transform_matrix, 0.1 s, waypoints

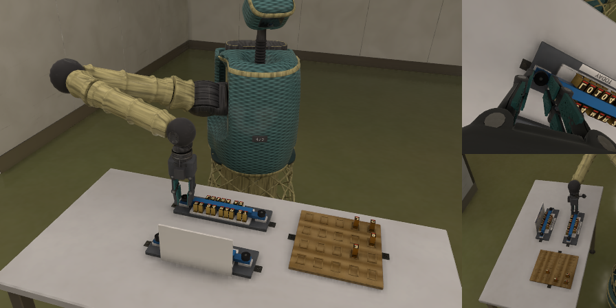R 534 -277 937, 0 0 -100, 16 99 0, 29. Base. Camera 1622 -180 1703, -87 4 -49, 3 100 2
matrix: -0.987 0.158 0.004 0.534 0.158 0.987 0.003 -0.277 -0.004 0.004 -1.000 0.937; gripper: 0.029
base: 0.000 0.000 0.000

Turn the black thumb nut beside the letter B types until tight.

matrix: -0.933 0.360 0.005 0.533 0.360 0.933 0.003 -0.280 -0.003 0.005 -1.000 0.936; gripper: 0.019
base: 0.000 0.000 0.001
